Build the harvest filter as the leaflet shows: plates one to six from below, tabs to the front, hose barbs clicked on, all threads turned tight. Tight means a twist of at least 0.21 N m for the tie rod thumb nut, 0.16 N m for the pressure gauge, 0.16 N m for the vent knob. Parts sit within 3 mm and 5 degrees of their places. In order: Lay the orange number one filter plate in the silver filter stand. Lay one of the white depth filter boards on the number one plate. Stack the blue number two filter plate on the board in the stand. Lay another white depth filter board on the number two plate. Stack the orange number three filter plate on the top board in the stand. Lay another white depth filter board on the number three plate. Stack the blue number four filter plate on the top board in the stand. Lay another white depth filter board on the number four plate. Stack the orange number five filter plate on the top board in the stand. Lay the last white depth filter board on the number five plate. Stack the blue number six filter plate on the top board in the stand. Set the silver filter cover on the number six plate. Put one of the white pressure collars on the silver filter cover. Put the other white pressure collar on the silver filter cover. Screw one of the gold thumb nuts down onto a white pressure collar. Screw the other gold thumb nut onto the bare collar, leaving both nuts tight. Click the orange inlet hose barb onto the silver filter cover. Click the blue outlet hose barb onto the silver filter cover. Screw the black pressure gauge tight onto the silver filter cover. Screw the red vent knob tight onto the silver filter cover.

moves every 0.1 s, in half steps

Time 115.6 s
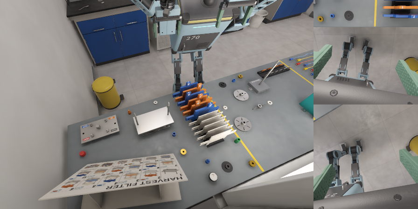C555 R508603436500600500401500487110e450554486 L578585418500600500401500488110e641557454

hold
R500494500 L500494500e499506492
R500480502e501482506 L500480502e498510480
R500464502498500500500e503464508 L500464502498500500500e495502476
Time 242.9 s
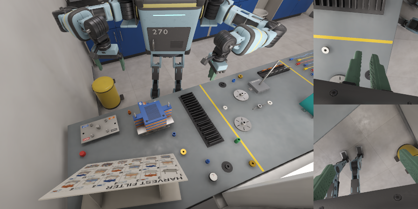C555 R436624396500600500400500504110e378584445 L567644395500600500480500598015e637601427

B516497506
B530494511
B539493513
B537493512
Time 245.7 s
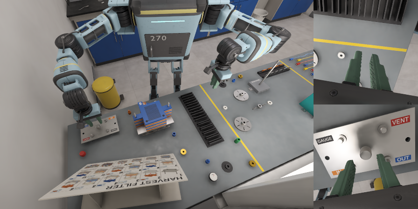C555 R414664338500600500406500466038e388599409 L568644380500600500476500597015e636601415

R500510494498500500500
R502522490
R502528492
R502526496
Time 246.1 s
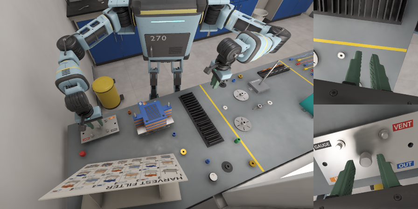C555 R414669336500600500406500466038e389601408 L568644380500600500476500597015e636601415

R500524500
R500522502
R500514500
R500504500
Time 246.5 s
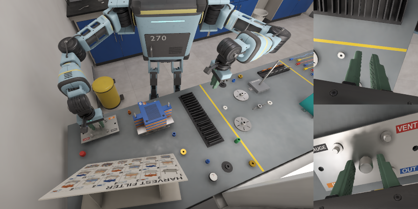C555 R414673336500600500406500466038e390603408 L568644380500600500476500597015e636601415

hold
hold
R500500500500500500462
hold
hold
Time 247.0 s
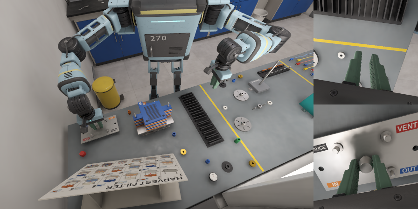C555 R414673336500600499406500466021e389603408 L568644380500600500476500597015e636601415

R500500500
R500496500
R500470500
R504438500
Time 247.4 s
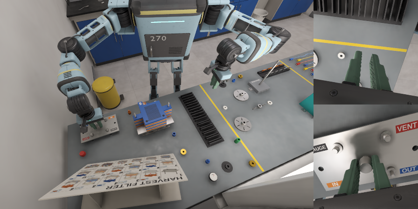C555 R414671337500600501406500466021e389603408 L567644380500600500476500597015e636601415

R520406498e494456498
R538386502
R546384504
R550392504
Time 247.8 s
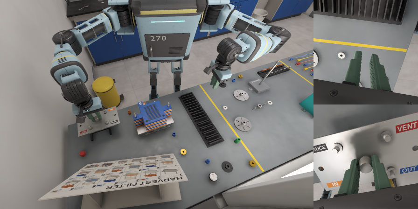C555 R421649337500600500406500466021e389594408 L568644380500600500476500597015e636601415

R554402506
R560406506
R572418508e526466478
R586432510500500500500e534468474
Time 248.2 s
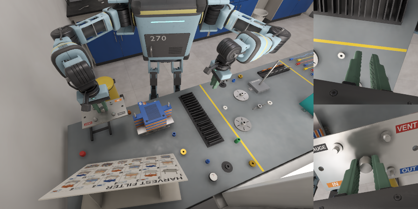C555 R435632339500600500406500466021e393587404 L568644380500600500476500597015e636601415

R594452512e540478472
R600468514e544486472
R602482514500500498500e548490470
R602490514e552494470
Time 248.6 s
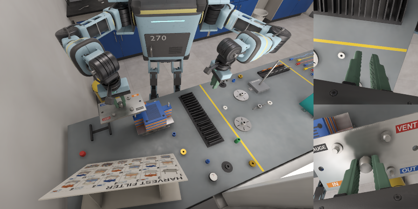C555 R457628342500600500406500467021e403584397 L568644380500600500476500597015e636601415

R602496516500500500500e556496470
R602496514e562496470
R598504514e564500472
R590508514e558502478
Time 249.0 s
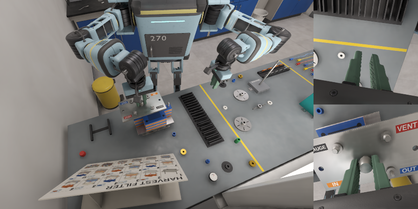C555 R479630344500600500406500467021e416584390 L568644380500600500476500597015e636601415

R568514512e546506484
R546516508e532508490
R522506504e516502496
Re504498500
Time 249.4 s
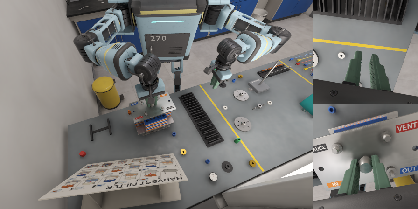C555 R488634346500600500406500467021e424586388 L568644380500600500476500597015e636601415

hold
hold
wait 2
R500488502
hold
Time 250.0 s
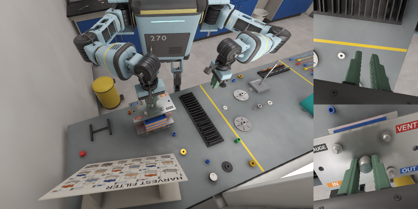C555 R488634346500600500406500467021e424586388 L568644380500600500476500597015e636601415

hold
hold
R500496500
R500502498
R500510500
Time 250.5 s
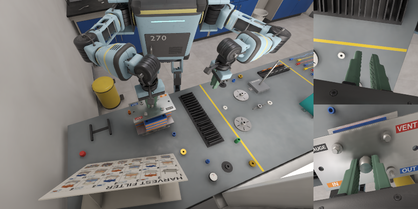C555 R488635345500600500406500467021e424587388 L568644380500600500476500597015e636601415

R502514502
R500520502
R500522502
R500516502
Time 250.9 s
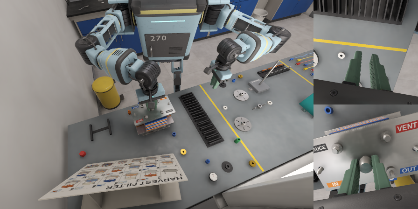C555 R488641345500600500406500467021e424590388 L568644380500600500476500597015e636601415

R500508502
hold
hold
hold
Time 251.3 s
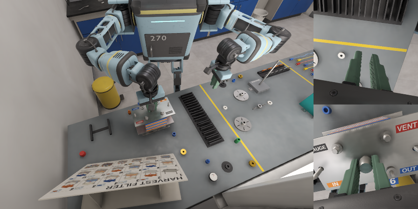C555 R488644345500600500406500467021e423592388 L568644380500600500476500597015e636601415

R502500502498500500510 L500500502500500500525
hold
R498502502
Re498494500
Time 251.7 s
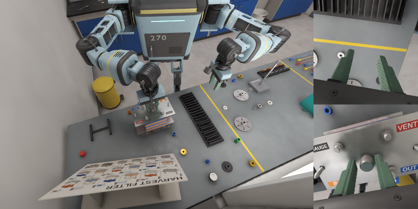C555 R488643345500600499406500467031e423592388 L568644381500600500476500597040e636601415

R498486500 L510508496500496500500
R498454504 L526522490500490500500
R480446522 L540540486500484500500
R452460546 L552550482500480500500
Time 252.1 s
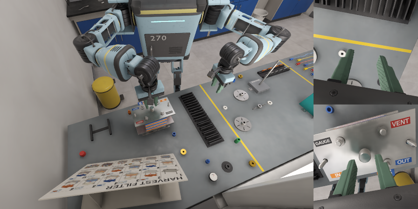C555 R486636347500600499406499467031e421587389 L573649378500600500469500595040e639602418

R432486564 L556556478498478500500
R424504570 L558556478498476500500
R426520572e410508548 L558556478500476500500
R428528572e416508552 L556554480500478500500
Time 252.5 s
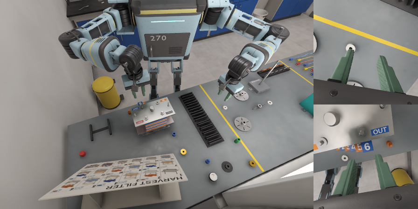C555 R470636362500600499406500467031e402588397 L585662373499600500453499588040e643605426

R428530570 L550548482498482498500
R428528568 L538536486498484498500
R436524560 L524522490500490500500
R450520548 L510510496500496500500
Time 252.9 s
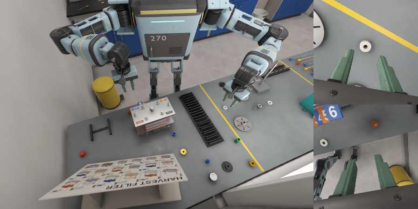C555 R455642377500600499406500467031e386591410 L594670370500600500443500582040e644607429

R468514532
hold
R498502502
hold
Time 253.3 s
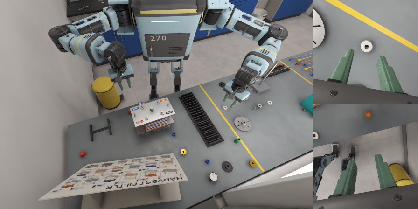C555 R451644381500600499406500467031e382592415 L594671370500600500443500582040e644607429

hold
hold
hold
R500500498
hold
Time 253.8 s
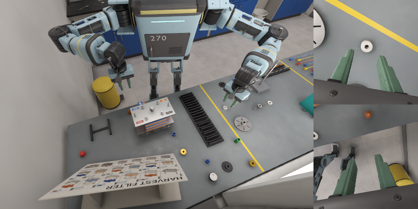C555 R451644381500600500406500467031e382592415 L594671370500600500443500582040e644607429

hold
hold
L496524498
L492548498
L494550498
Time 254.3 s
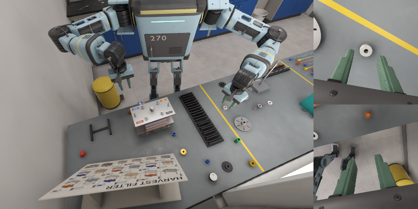C555 R451644381500600500406500467031e382592415 L593676370500600500443500582040e643609428

L498538498
L500522500
hold
hold
L500500500500500500460
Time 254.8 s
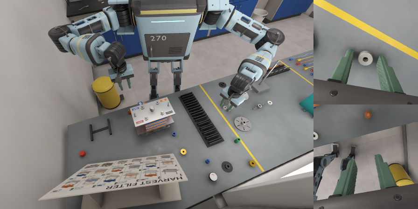C555 R451644381500600499406500467031e382592415 L593681370500600500443500582040e642611428

hold
hold
hold
L498494500
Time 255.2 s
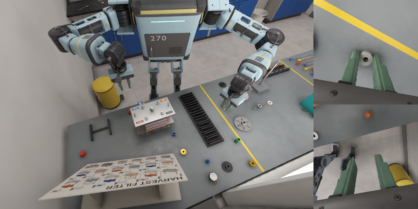C555 R451644381500600499406500467031e382592415 L593681370500600500443500582023e642611428

L488472498e500486492
L474446494500498500500
L454432490500496500500
L436428486502496500500
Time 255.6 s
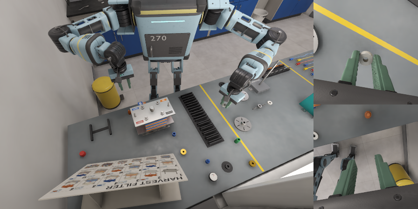C555 R451644381500600499406500467031e382592415 L587671369500600500441500581022e641609424

L428426484502496500500
L426426484500494502500
L426426484500494500500
L426426484500494500500
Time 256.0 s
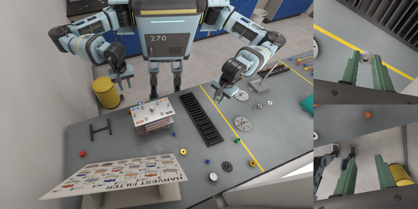C555 R451644381500600499406500467031e382592415 L571655365500600500438500579022e633606412

L424428484e448474442
L420434484500496500500e442470442
L414442482500494500500e436466444
L408454480500494500500e430458446
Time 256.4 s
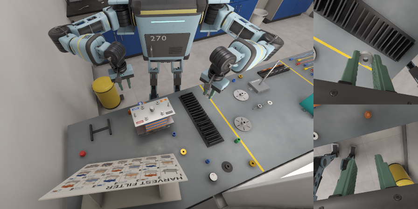C555 R451644381500600499406499467031e382592415 L553640362500600500435500576022e619600399

L404466480500494500500e422466450
L400478480500494502500e414484454
L398490478500496502500e410492460
L398502478500496500500e406496466
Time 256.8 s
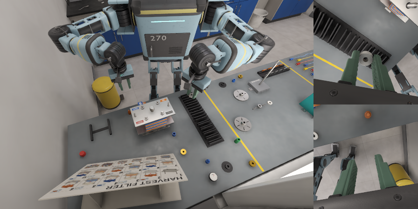C555 R451644381500600500406500467031e382592415 L531635357500600501432499574022e600595389

L400504478498494500500e406496472
L406506480e410496480
L426512484498496502500
L448516490
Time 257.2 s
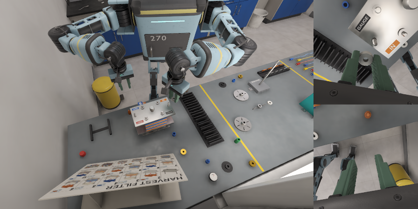C555 R451644381500600499406500467031e382592415 L511636353500600500430500571022e581594384

L476514496
L494504498500500500500
hold
hold
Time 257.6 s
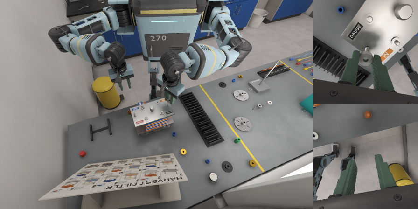C555 R451644381500600499406500467031e382592415 L508638353500600500429500571022e578595384

L496504500496500502500
L494508500494500506500
L496514500
L500518500498500502500
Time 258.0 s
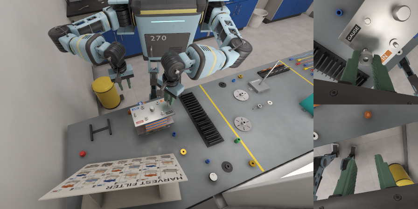C555 R451644381500600499406500467031e382592415 L507639353497600498429500571022e579597384

L500526500
L500530500
L500526500
L500520500
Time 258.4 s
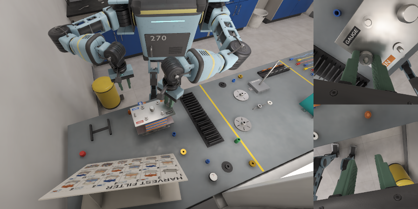C555 R451644381500600500406500467031e382592415 L507645353497600497429500571022e580600385

L500512500
hold
hold
R500500500500500498508 L500500500500500500510
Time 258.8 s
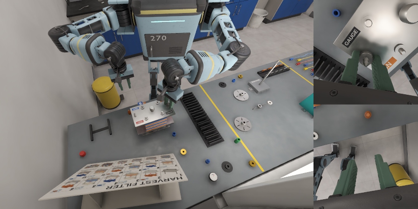C555 R451644381500600499406500467031e382592415 L507647353497600497429500571022e580601385

hold
hold
hold
R514510500500502500500 L500486500
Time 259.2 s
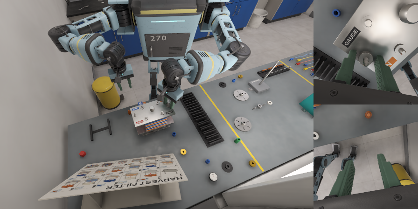C555 R451644381501600499406500467039e382592415 L507647353497600497429500571032e580601385

R538526500500506500500 L500462500
R560540500500510500500 L512444498
R576550500500514500500e556522448 L536442494502500498500e524464500
R584554502500516500500e564526446 L560460488
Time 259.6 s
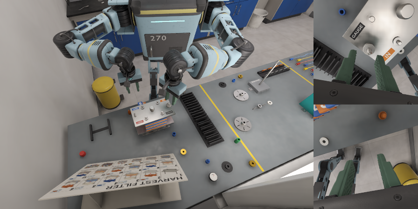C555 R463652381500600500404500474039e390596406 L510636352497600497429500571032e582595385

R586556502500516500500e570532448 L578490484502500498500
R586556502500514500500 L588514484502500498500
R584552500500514500500 L588524486502500498500
R574548502500514498500 L584530486502500498500
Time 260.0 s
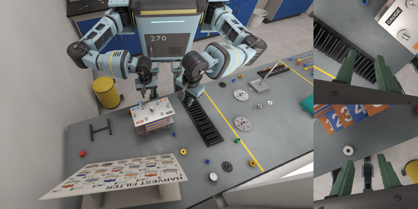C555 R482664381500600500401500485039e407604396 L529637349499600499429500571032e596596387

R558540502500512498500 L580530486502500498500
R536524500 L568526488
R514510500500502500500 L554520490500500498500e534502516
R502502500 L534514494e520496510
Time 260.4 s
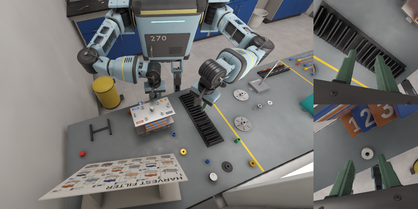C555 R491670381500600500400500491039e415608393 L544643346500600500429500571032e606599391

L514506498
L504504500
hold
hold
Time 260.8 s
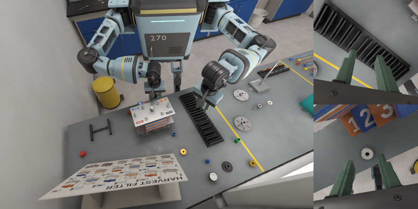C555 R491670381500600500400500491039e415608393 L546644345500600500429500571032e607598392

R498522502
R494546504
R494548502
R498536500
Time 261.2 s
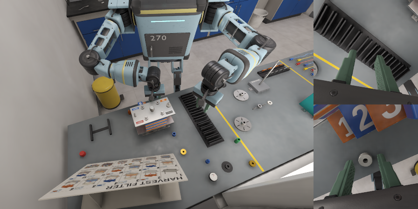C555 R490679381500600500400500491039e414612394 L546644345500600500429500571032e607598392

R500520500
hold
hold
R500500500500500500460
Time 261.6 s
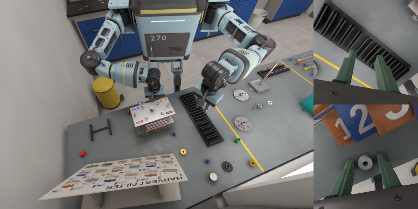C555 R490680381500600500400500491037e415613395 L546644345500600499429500571032e607598392

hold
hold
hold
R500494502
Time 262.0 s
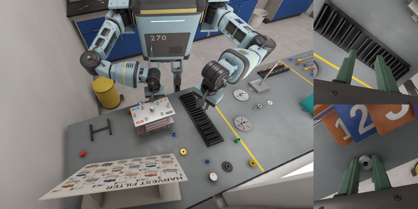C555 R490680381500600500400500491022e415613395 L546644345500600499429500571032e607598392

R500470500e498478494
R500440498e494462490
R496418488500496500500
R490406480500490500500
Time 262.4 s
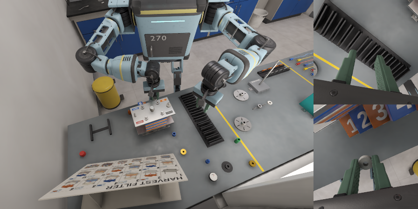C555 R489666380501600500401501488022e413607393 L546644345500600500429500571032e607598392

R486400474500488500500
R484402472500486502500
R482406464500486502500
R478412456500486500500e492446500
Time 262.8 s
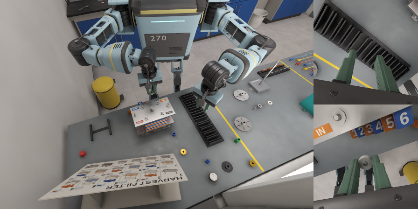C555 R485645373500600500402500478022e411595393 L546644345500600499429500571032e607598392

R470426442500484500500
R462444426500484500500
R458470416500484500500
R456488410500484500500
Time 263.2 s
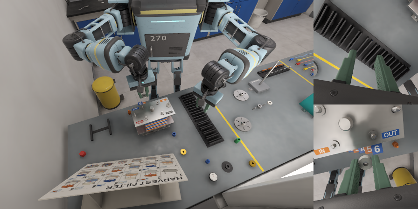C555 R477634356500600500406501466022e409588393 L546644346500600499429500571032e607598392

R456500410498486502500
R456508416498488502500
R466516434498490502500
R476518454498494500500e508500496
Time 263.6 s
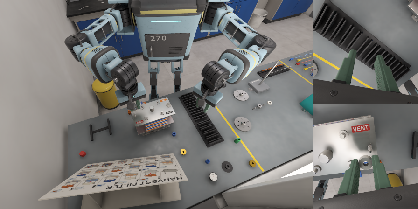C555 R468636340500600500409500458022e412589392 L546644345500600499429500571032e607598392

R488512476
hold
hold
hold
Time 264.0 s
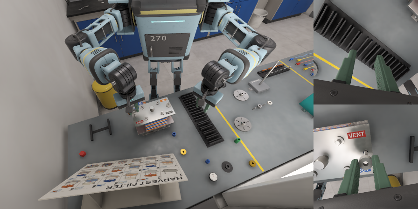C555 R468637338500600499409500458022e412589392 L546644346500600499429500571032e607598392

R500502500
hold
R500502500
R502502500500498500500
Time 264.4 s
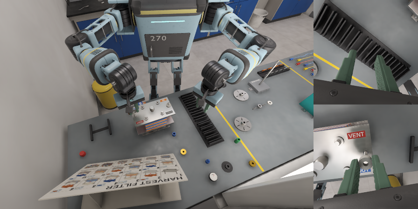C555 R467637338500600499409500458022e412589392 L546644345500600499429500571032e607598392

hold
hold
hold
R500504498504500500500
R498510496506500502500
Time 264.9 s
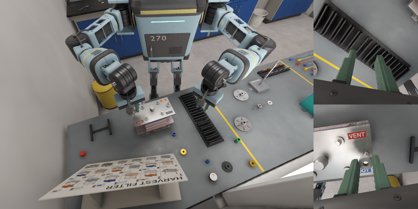C555 R468638338500600501410500457022e413589391 L546644346500600499429500571032e607598392

R498516498
R500518500
R500524500
R500528500
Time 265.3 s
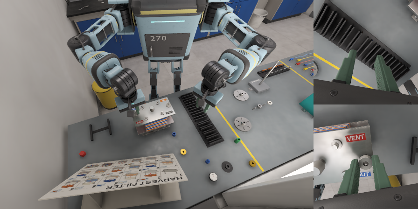C555 R468642338499600502410500457022e414591391 L546644345500600499429500571032e607598392

R500526500
R500518500
hold
hold
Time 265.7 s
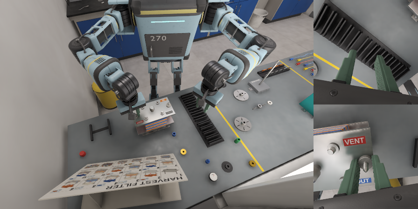C555 R468646338499600502410500457022e414593391 L546644345500600499429500571032e607599392

hold
R500502500
R500502500500500500511
hold
hold
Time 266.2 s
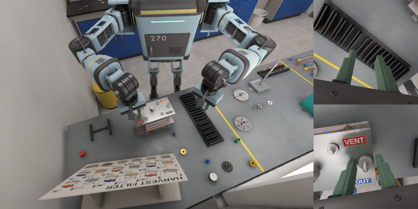C555 R468646338499600502410500457033e414593391 L546644345500600500429500571032e607599392

hold
R500494500
R500468500
R494442502
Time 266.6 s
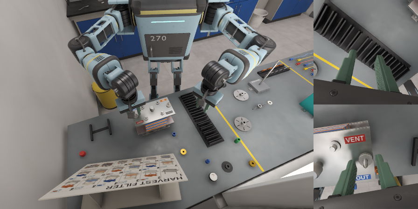C555 R467642338499600502410500457033e414592391 L546644345500600500429500571032e607599392

R462442508
R426462516e440478530
R406494522498500498500e424494542
R402520524e422510548
